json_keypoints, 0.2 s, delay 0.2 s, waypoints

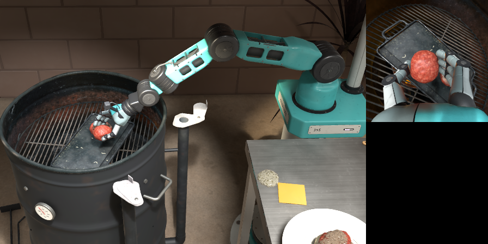R 102 -787 849, 6 -75 -66, -90 -33 28, 49, tips 0 -36 122, 19 24 123, 0 28 124, -19 28 124. Camera 1424 -590 1939, -78 6 -62, 5 100 2
{"arm": {"points": [94.4, -697.4, 929.0, 133.3, -775.5, 839.7, 70.8, -798.2, 859.1], "thumb": [0.0, -35.8, 122.0], "index": [19.3, 24.1, 123.2], "middle": [0.0, 28.3, 123.5], "ring": [-19.3, 27.9, 123.6]}}

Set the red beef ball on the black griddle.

{"arm": {"points": [87.3, -724.6, 879.1, 120.0, -804.8, 791.8, 71.2, -823.0, 807.1], "thumb": [0.0, -32.9, 121.8], "index": [19.3, 25.1, 123.2], "middle": [0.0, 26.3, 123.5], "ring": [-19.3, 25.6, 123.3]}}
